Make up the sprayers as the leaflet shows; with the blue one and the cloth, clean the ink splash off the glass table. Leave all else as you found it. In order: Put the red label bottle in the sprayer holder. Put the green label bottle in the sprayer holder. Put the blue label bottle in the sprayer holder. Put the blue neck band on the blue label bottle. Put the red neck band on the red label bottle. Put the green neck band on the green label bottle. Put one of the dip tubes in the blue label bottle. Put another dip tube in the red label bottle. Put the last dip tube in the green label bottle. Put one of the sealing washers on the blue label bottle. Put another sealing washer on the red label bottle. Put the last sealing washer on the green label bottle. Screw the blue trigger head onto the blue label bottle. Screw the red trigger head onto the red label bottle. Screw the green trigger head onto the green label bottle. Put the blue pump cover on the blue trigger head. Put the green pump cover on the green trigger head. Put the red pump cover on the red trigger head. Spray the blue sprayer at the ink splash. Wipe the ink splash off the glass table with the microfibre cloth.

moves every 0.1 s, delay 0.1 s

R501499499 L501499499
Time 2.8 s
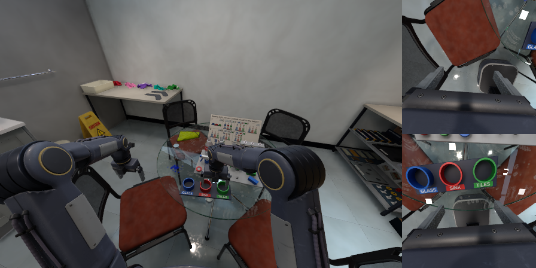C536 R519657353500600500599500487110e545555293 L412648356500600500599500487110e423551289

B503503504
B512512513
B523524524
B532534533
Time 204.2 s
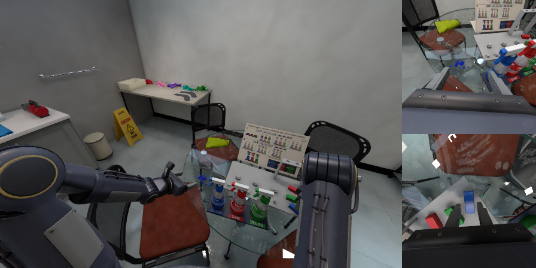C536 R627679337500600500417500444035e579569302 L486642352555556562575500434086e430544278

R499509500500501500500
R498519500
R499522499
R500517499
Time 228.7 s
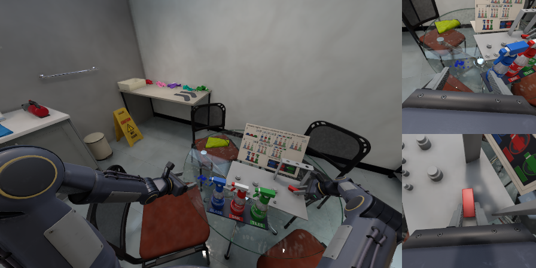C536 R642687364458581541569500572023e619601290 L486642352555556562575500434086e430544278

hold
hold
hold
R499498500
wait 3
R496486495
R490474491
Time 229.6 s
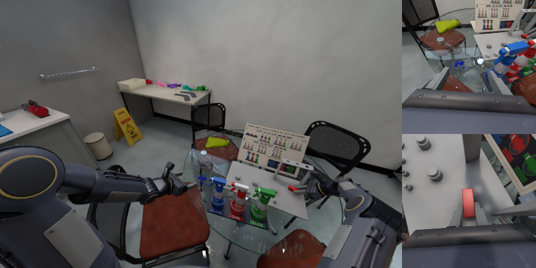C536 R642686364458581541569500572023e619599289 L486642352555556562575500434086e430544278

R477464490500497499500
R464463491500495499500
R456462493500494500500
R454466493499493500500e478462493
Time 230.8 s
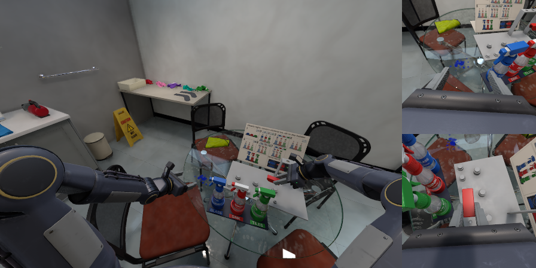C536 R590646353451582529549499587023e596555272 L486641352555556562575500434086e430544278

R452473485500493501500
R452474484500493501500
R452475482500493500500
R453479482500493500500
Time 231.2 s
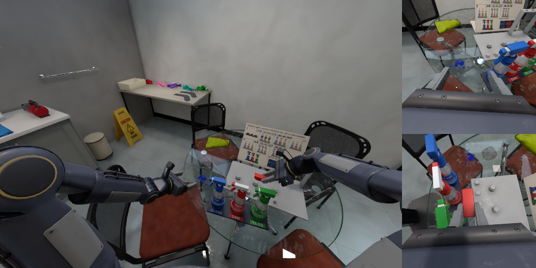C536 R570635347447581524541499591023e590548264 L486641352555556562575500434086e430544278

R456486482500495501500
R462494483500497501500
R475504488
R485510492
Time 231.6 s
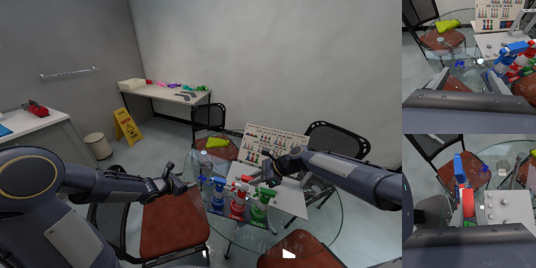C536 R552630340445581521535499594023e587545259 L486641352555556562575500434086e430544278

R494508496
hold
hold
hold
hold
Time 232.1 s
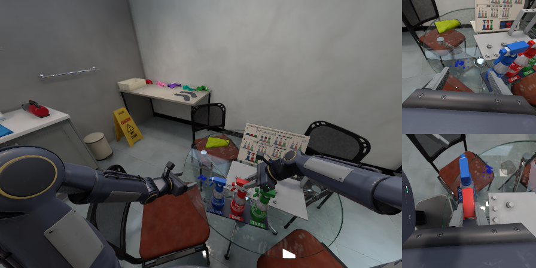C536 R550633339445581521535499594023e587546259 L486641352555556562575500434086e430544278

R500500499
R501500499
hold
R500500500
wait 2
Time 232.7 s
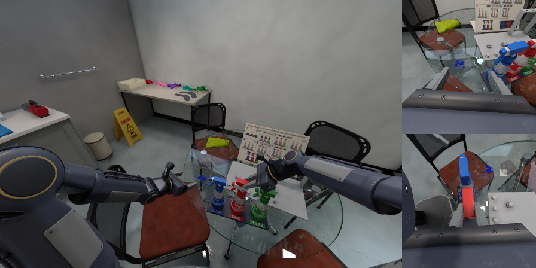C536 R550633339445581521535499594023e587546259 L486641352555556562575500434086e430544278

R500500499
R501502498500499500500
R502504498
R501505499
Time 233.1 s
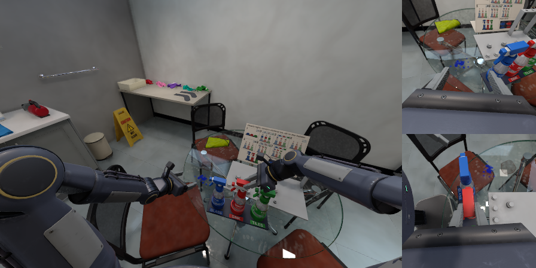C536 R551634339445581520534499594023e587546260 L486641352555556562575500434086e430544278

R500505499
R500505499
R500505499
R500505499
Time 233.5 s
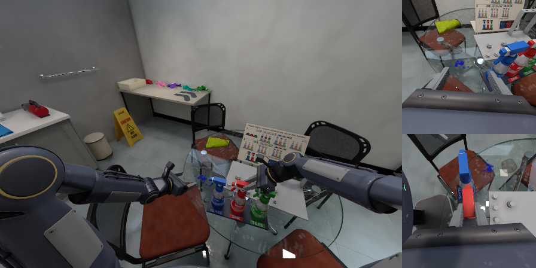C536 R551637339445581520534499594023e588546261 L486641352555556562575500434086e430544278

R500505498
hold
R499501499
hold
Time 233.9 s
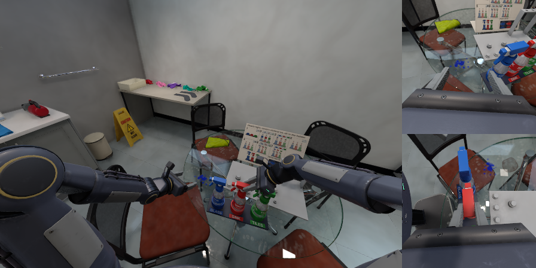C536 R551638338445581520534499594023e588547262 L486641352555556562575500434086e430544278

hold
R500502499
R500505499
R499507499
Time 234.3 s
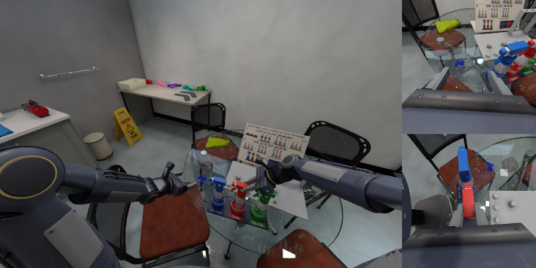C536 R551639339445581520534499594023e588547263 L486641352555556562575500434086e430544278

R499508500
R499511500
R498513500
hold
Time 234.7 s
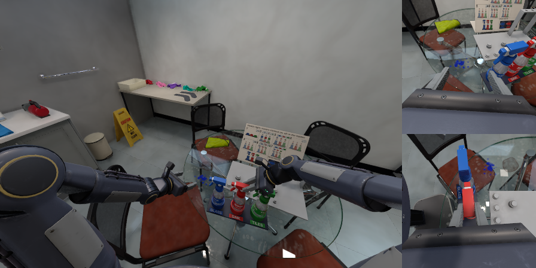C535 R551640339445581520534499594023e589548264 L486642352555556563575500434086e430544279

R498514500
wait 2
R499507499
R500501499500500499512
R500499499
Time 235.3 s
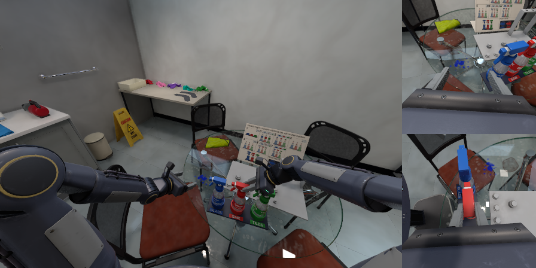C536 R551640339445581520534499594023e588547263 L486642352555556562575500434086e430544278

hold
hold
R500500499500500500500
hold
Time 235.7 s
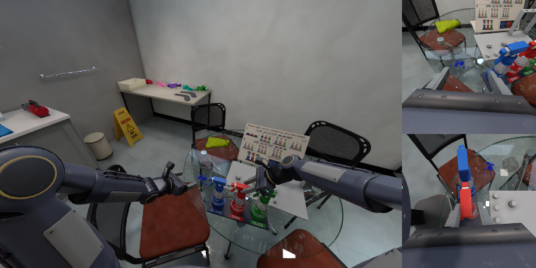C536 R551640339445581520534499594035e588547263 L486641352555556562575500434086e430544278

hold
hold
hold
R500486498 L509499493501497499500
R502474496 L519498487501495499500
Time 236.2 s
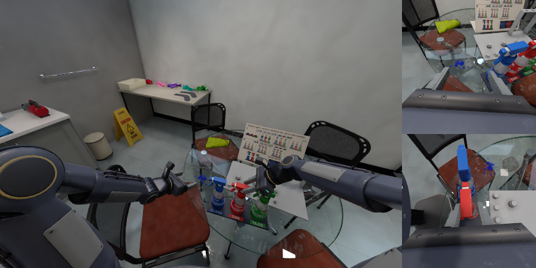C536 R551638338445581520534500594035e588547261 L487641351554555564576500435086e431544278

R508473490 L524498484501492499500
R513479485 L525499485502490499500
R516482482 L525500486502489499500
R522483476 L528501485502487499500
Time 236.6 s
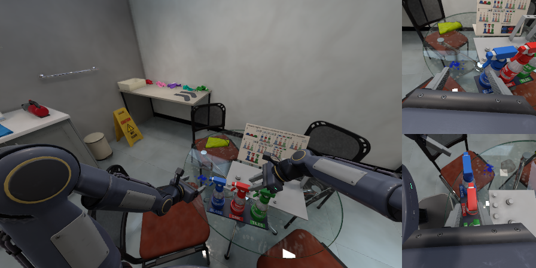C536 R555629334445581520534499594035e587545255 L497641346548553570583500444086e438542278

R528482468 L532501484502485499500
R532482463 L533503485502485499500
R533482461 L532503488503486498500
R530484466 L527506494502490499500
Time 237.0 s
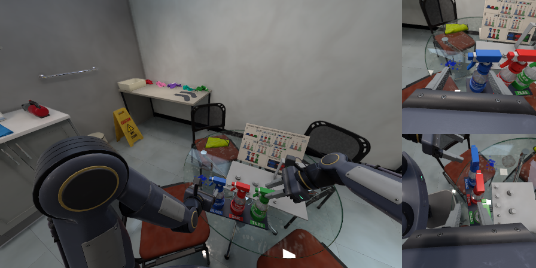C536 R569620319445581521534499594035e583542237 L512642340531549581593500464086e465541279

R523487474 L521507501501494499500
R513492484 L512505504
L504502502
L499500500500500500500
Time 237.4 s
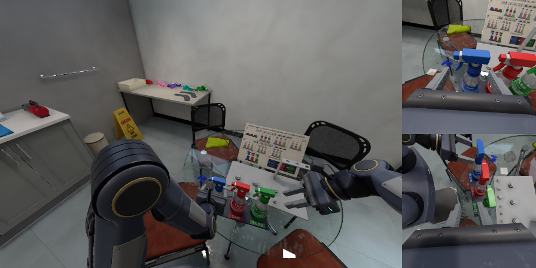C536 R576617312445581520534499594035e580542232 L518644340527548583595500470086e474544280

hold
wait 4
L498499499
hold
hold
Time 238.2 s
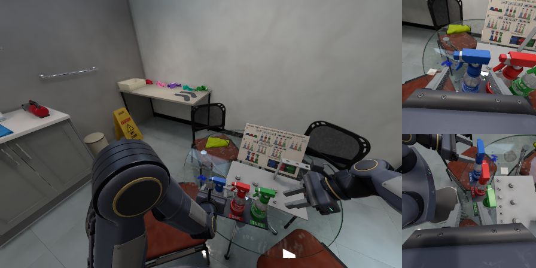C536 R576617312445581520534500594035e580542232 L518644340527548583595500470086e474544280

hold
L500503507
L501507514
L503509518
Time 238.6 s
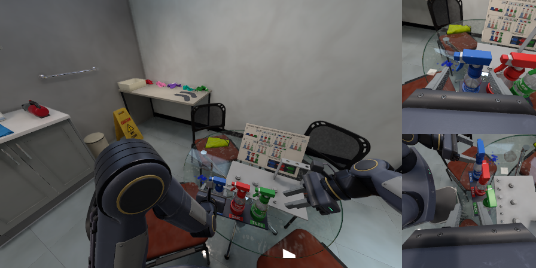C536 R576617312445581520534500594035e580542232 L518646343527549583595500470086e476545283

L504510518
L504509516
L503507513
L502504508
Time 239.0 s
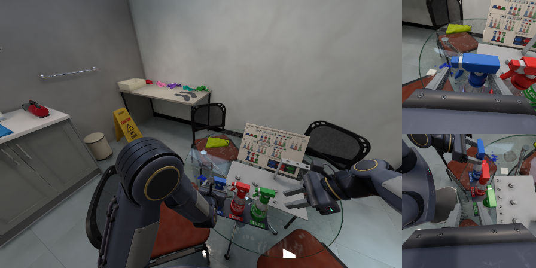C536 R576617312445581520534500594035e580542232 L520650351526549583595500470086e479548288

hold
R498499498
L499499499500500500477
hold
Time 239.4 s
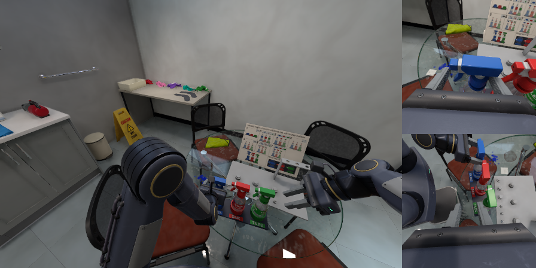C536 R575617311445581520534500594035e580542232 L520650351526549583595500470086e480549289

hold
hold
hold
hold
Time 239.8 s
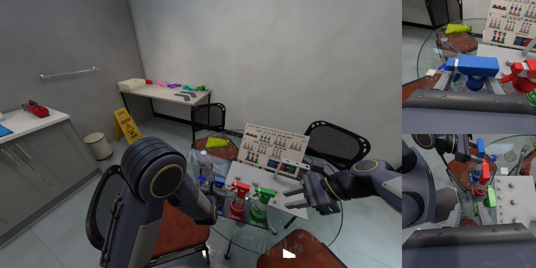C536 R575617312445581520534500594035e580542232 L521650352527549583595500470066e480549289

hold
L498500499500500500496
hold
hold
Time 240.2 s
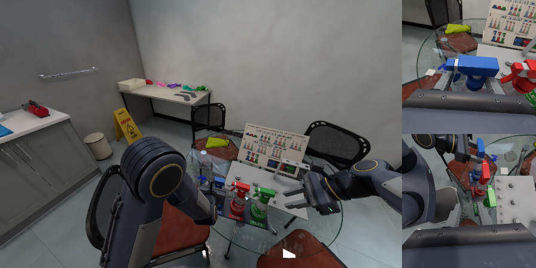C536 R575617312445581520534500594035e580542232 L520650352527548583595499469065e479549289

L498486499
L498472499
L499465498500503499500
R499499499 L499470497499506496500
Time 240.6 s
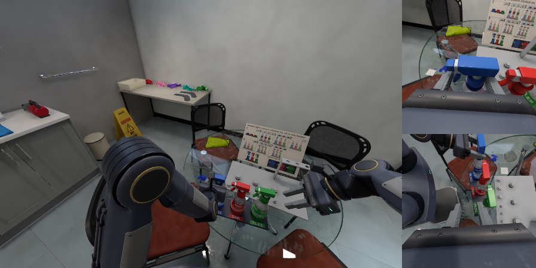C536 R575617311445581520534500594035e580542232 L520641351528549582595499468065e472544283

L499480496497511493500
L498490494496514490500
L497498492495515489500
L496502491494516490500
